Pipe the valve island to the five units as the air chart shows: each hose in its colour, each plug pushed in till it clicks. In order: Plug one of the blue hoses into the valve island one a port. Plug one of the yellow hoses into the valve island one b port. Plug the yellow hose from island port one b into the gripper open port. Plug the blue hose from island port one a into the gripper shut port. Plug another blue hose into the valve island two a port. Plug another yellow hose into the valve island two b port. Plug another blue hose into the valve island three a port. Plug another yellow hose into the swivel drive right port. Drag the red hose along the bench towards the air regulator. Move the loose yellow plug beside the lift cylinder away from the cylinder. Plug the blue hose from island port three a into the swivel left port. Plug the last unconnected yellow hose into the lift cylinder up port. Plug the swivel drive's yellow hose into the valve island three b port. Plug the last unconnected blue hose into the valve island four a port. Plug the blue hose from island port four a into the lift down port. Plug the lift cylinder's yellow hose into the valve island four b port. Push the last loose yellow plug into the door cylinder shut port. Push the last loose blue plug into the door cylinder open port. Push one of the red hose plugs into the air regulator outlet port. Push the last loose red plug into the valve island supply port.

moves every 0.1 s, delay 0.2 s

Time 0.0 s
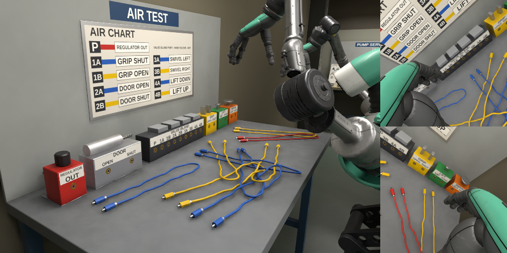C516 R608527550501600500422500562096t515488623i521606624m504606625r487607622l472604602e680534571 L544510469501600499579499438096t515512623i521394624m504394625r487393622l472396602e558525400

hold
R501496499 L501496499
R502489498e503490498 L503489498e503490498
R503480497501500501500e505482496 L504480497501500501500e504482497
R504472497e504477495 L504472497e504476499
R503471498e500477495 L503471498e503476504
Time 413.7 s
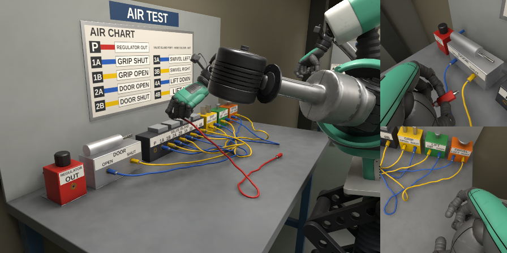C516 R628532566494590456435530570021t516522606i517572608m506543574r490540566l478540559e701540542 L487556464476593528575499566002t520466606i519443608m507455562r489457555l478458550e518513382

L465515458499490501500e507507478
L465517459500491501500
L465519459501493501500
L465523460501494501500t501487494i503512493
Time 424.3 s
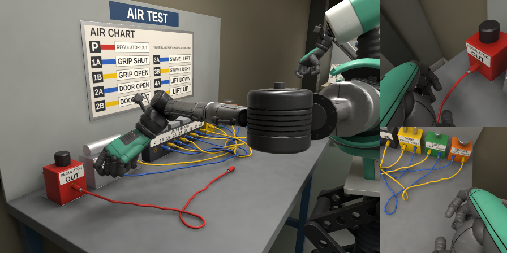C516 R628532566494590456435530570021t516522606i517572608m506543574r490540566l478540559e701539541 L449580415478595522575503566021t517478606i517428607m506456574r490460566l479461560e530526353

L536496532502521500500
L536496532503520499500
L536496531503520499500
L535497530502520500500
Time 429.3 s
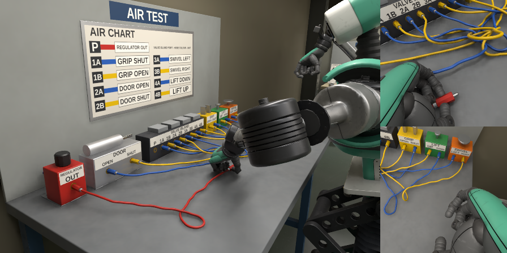C516 R628532566494590456435530570021t516522606i517572608m506543574r490540566l478540559e701539542 L532600468533590529566500425002t518466606i519443607m506456573r490460565l478461558e529532355

L501482500t503477487m500500497r500500497
L500490500t503478487m500500497l500500498
L500496500t503478486i505522484m500500497r500500497l500500498
hold
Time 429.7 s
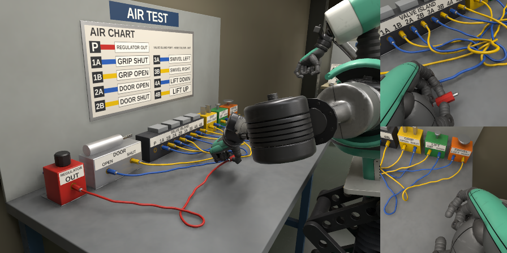C516 R628532566494590456435530570021t516522606i517572608m506543574r490540566l478540559e701539542 L532592468533590529566500425000t518465606i519443608m506456569r490460561l479460555e530530353

Lm500500497r500499497l500499498
L499499501499499500500
L496495504498496499500
L491489507497492498500m500499498r500499499l500499499e492491511
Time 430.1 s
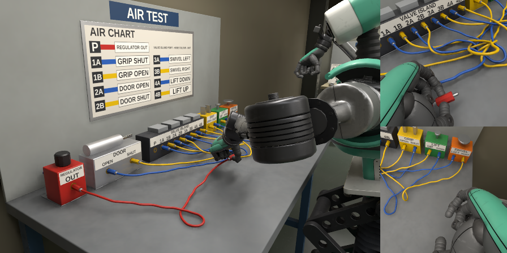C516 R628532566494590456435530570021t516522606i517572608m506543574r490540566l478540559e701539542 L532591468533590529566500425000t518465606i519443608m507456566r490460559l479460553e530530352

L485483510495487498500e489488516
L481480513494484497500
L480480514494483496500i505522483r499499499
L481483512495482495500
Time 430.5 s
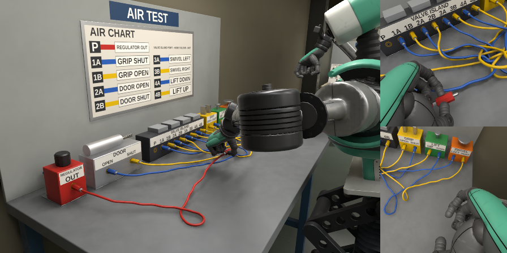C516 R628532566494590456435529570021t516522606i517572608m506543574r490540566l478540559e700540542 L527587471531591528575494435001t518465606i519443608m507455563r490459557l478458551e528527356

L482487510495482495500
L483491507496482495500
L483496505497482494500
L484500503498482494500
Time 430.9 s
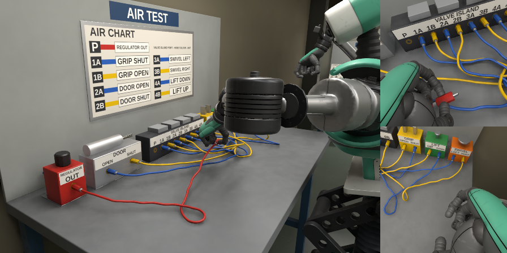C516 R628532566494590456435530570021t516522606i517572608m506543574r490540566l478540559e701539541 L519581476531591529589484456001t518465606i519443608m507455563r490458556l478458551e523523365

L485502502498482495500
L485503501499482495500
L485503501500481494500e497495509
L485503501500481494500e497495509
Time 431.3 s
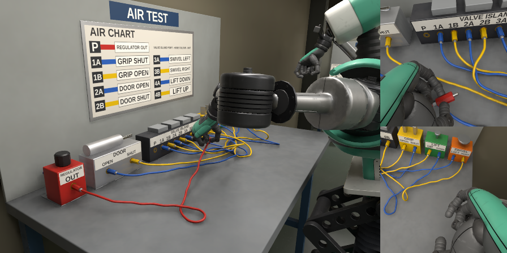C516 R628532566494590456435530570021t516522606i517572608m506543574r490540566l478540559e701539541 L513581477530589534595475481001t518465606i519443608m507455563r490458556l478458551e520522371

L485503501500482495500
L486505501500482494500
L486504501501482494500
L485503501502482495500
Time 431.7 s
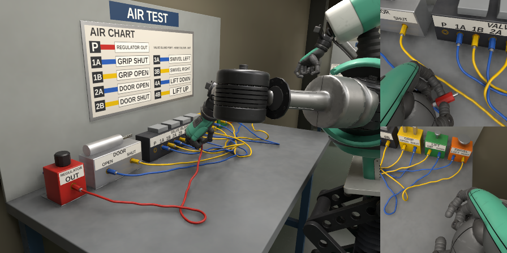C516 R628532566494590456435530570021t516522606i517572608m506543574r490540566l478540559e701539541 L507582478528587541595468504001t518465606i519443608m507455563r490458556l478458551e519521375

L486503501502482495500
L486503501502482495500
L486503501502481495500
L486504501503481495500
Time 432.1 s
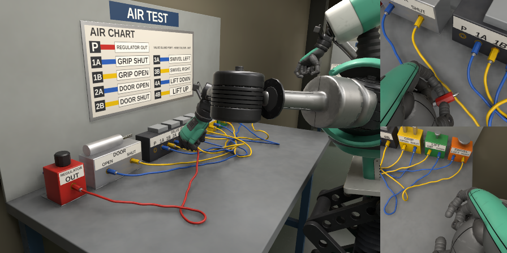C516 R628532566494590456435530570021t516522606i517572608m506543574r490540566l478540559e701539541 L501584479523584549588460527001t518465606i519443608m507455563r490458556l478458551e518522378

L486504501503482495500
L486504500503482495500
L486503501504482495500
L486503501505482496500
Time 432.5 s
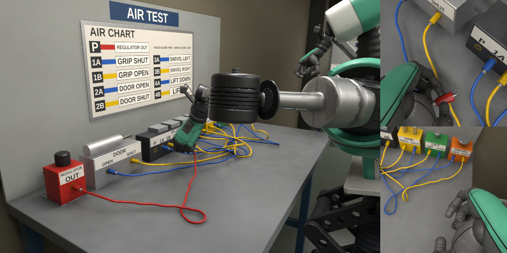C516 R628532566494590456435530570021t516522606i517572608m506543574r490540566l478540559e701539541 L494585480514580558573452549001t517465606i519443608m507455563r490458556l478458551e517523381

L485504502505482496500e498501507
L484506503505482497500e498500509
L480511507504484497500
L477514510503487498500
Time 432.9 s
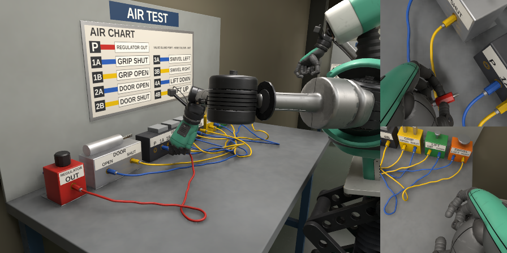C516 R628532566494590456435530570021t516522606i517572608m506543574r490540566l478540559e701539541 L487587481502576565554444563001t517465605i519443608m507455563r490458556l478458551e516524383

L479515511502493499500
L483512510501497500500
L491507505t504477485i505523483r500499499
hold
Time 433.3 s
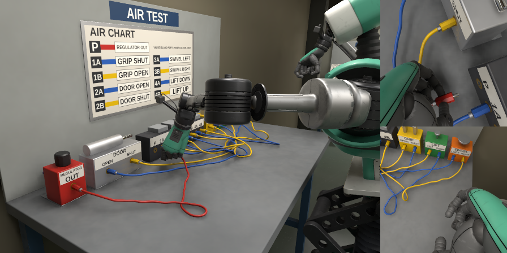C516 R628532566494590456435530570021t516522606i517572608m506543574r490540566l478540559e701539542 L478593485494573568543441568001t517465605i519443608m507455563r490458556l478458551e515526390

L500499499
L500499500
hold
hold
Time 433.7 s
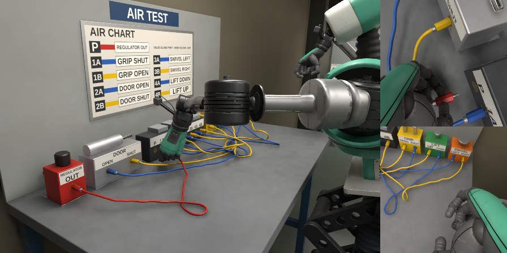C516 R628532566494590456435530570021t516522606i517572608m506543574r490540566l478540559e701539542 L477594486494573568543441568001t517465606i519443608m507455563r490457556l478458551e515527392

hold
hold
hold
hold
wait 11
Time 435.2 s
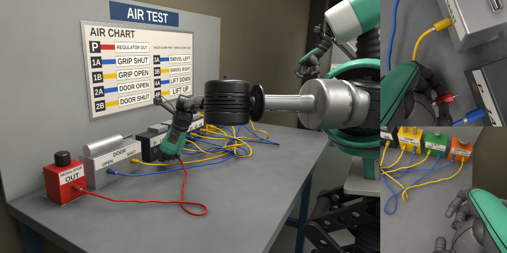C516 R628532566494590456435530570021t516522606i517572608m506543574r490540566l478540559e701539542 L477594486494573568543441568001t517465605i519443608m507455563r490457556l478458551e515527392

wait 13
L494500502497500494500
L488500505496501488500
L486499508497501490500
L488499508
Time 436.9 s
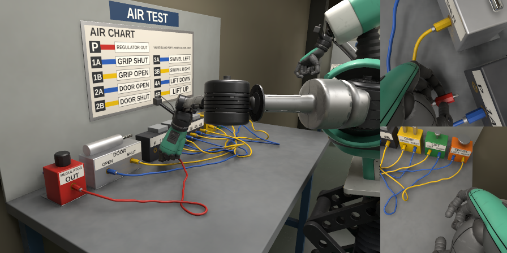C516 R628532566494590456435529570021t516522606i517572608m506543574r490540566l478540559e701539542 L476594486496575567541441569001t517465605i519443608m507455563r490457556l478458551e515527393

L492499506
L495499503500500500500
L497500502
L497500501
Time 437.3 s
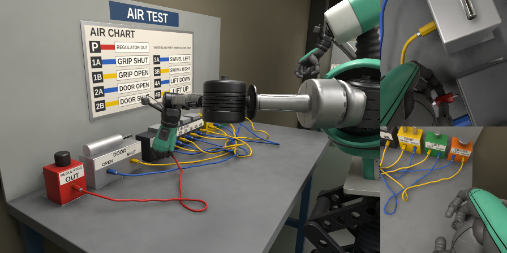C516 R627532566494590456435530570021t516522606i517572608m506543574r490540566l478540559e701539542 L471594489503576564536439570001t517465605i519443608m507455563r490457556l478458551e515528400

L498500501
hold
hold
L498499501
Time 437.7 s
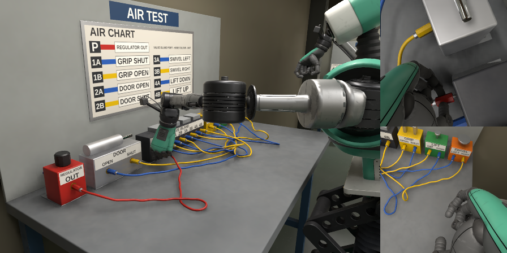C516 R628532566494590456435530570021t516522606i517572608m506543574r490540566l478540559e701539542 L470594489504576564536439570001t516465605i519443608m507455563r490457556l478458551e515528402

L496498502
L495498503
L494498505
L492499506
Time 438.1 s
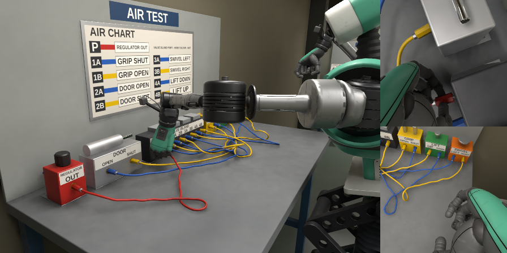C516 R628532566494590456435529570021t516522606i517572608m506543574r490540566l478540559e701539541 L469594489504576564536439570001t516465606i519443608m507455563r490457556l478458551e515529402

L491498506
L493498505
hold
hold
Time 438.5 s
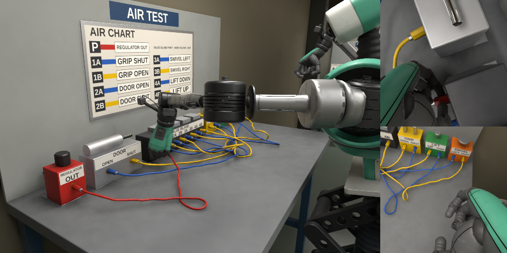C516 R628532565494590456435529570021t516522606i517572608m506543574r490540566l478540559e701539541 L468594490504577564536439571000t515464605i519443608m507455563r490457556l478458551e515529404

L499499501
L502499499
L502499499
hold
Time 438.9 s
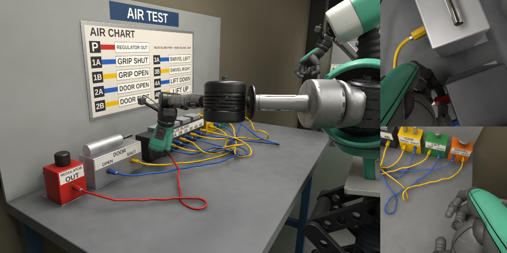C516 R628532566494590456435529570021t516522606i517572608m506543574r490540566l478540559e701539541 L468594490503576565536439570000t516465606i519443608m507455563r490457556l478458551e515529404

hold
hold
L500499500500499501500t503484490i503516489m500500502r500501502l500501501
Lt501499499i500499497m500501507r500502506l501503503
L501498499t500508500i498487500m500501507l501502507
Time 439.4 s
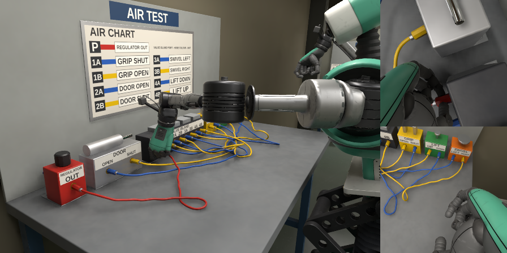C516 R627532566494590456435530570021t516522606i517572608m506543574r490540566l478540559e701539542 L468594490503576565536439570001t516465606i519443608m507455563r490457556l478458551e515529403

L502492496t500511500i498485500m500500506r500501508
L505486491t500513500i498486500m500500506l500500505
L514479486500501499500t500507501i499495500r500501503l500500502
L524475481i499500500r500500501l500500501
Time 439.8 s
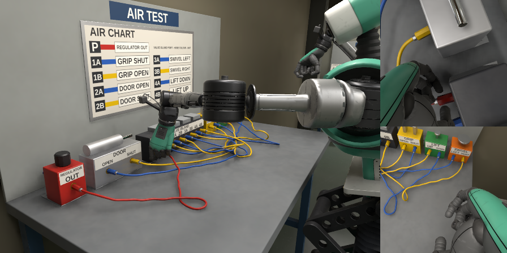C516 R628532566494590456435530570021t516522606i517572608m506543574r490540566l478540559e701539542 L469592489502576565536439571015t516473606i517430608m507456571r490460564l479461558e515528402

L533472480499504500500i500502500
L539471482498508501500e504484471
L538472489496513502500
L534474496495517503500t500499500
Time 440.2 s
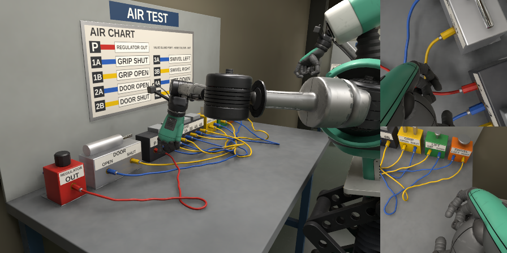C516 R628532566494590456435530570021t516522606i517572608m506543574r490540566l478540559e701539541 L480582482504577564539440570021t517478607i517428607m507456575r490460566l478461559e515524391

L530476500495519504500
L528477502496519504500
L528477502497519504500
L528478502497519505500
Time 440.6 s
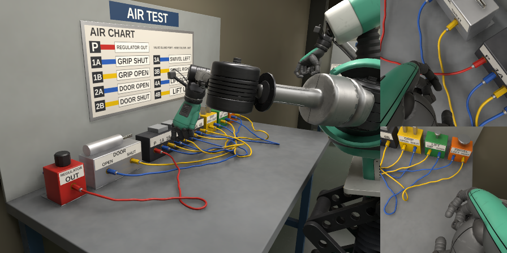C516 R628532566494590456435530570021t516522606i517572608m506543574r490540566l478540559e701539542 L494571480514581557558446562020t517478607i517428607m507456575r490460566l478461559e517518385

L528478502497519505500
L528477503497519505500
L528478502498519505500
L528477502498519506500
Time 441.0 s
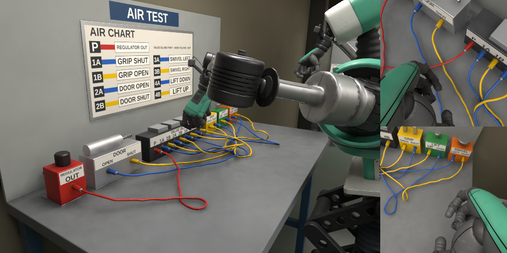C516 R628532566494590456435530570021t516522606i517572608m506543574r490540566l478540559e701539542 L505562480523584549576453545020t517478607i517428607m507456575r490460566l478461559e518514384

L528478502499518505500
L528478503499518505500e504486500
L528478502500518505500e504488500
L528477502500519506500
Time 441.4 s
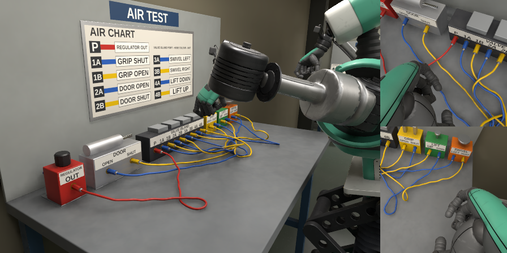C516 R628532566494590456435530570021t516522606i517572608m506543574r490540566l478540559e701539542 L517553481528587540589461524020t517478607i517428607m507456575r490460566l478461559e518511384

L528478502500519506500
L528478502501518506500
L527480501501517505500
L524481501501516504500
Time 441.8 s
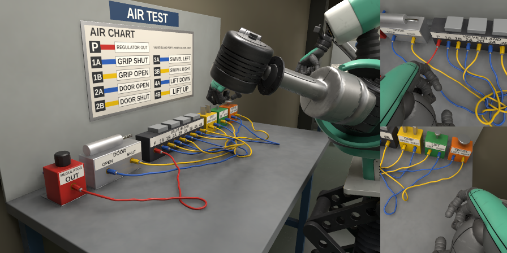C516 R628532566494590456435530570021t516522606i517572608m506543574r490540566l478540559e701540542 L527545482529590533595468503020t517478607i517428607m507456575r490460566l478461559e520506384

L519485501501513503500
L513490501501509502500
L507495501
hold
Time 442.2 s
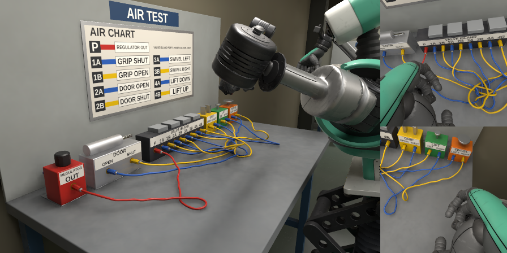C516 R628532566494590456435530570021t516522606i517572608m506543574r490540566l478540559e700540542 L538537482530591528595475480020t517478607i517428607m507456575r490460566l478461559e521504384

hold
hold
hold
hold
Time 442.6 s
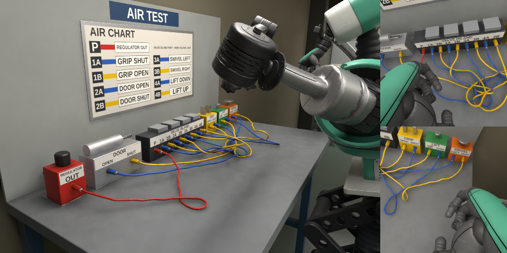C516 R628532566494590456435530570021t516522606i517572608m506543574r490540566l478540559e700540542 L539536482531591528594475477020t517478607i517428607m507456575r490460566l478461559e521503384

hold
hold
hold
hold
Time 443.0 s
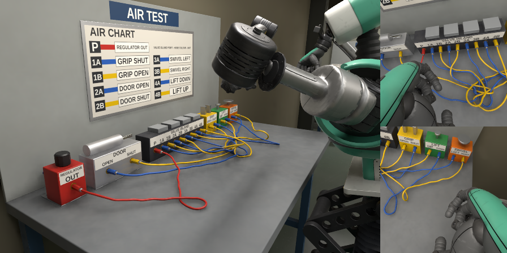C516 R628532566494590456435530570021t516522606i517572608m506543574r490540566l478540559e701540542 L539536482531591528594475477020t517478607i517428607m507456575r490460566l478461559e521503384

hold
hold
hold
hold
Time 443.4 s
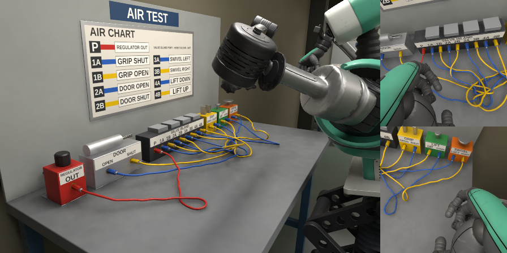C516 R628532566494590456435530570021t516522606i517572608m506543574r490540566l478540559e701540542 L539536482531591528594475477020t517478607i517428607m507456575r490460566l478461559e521503384

done
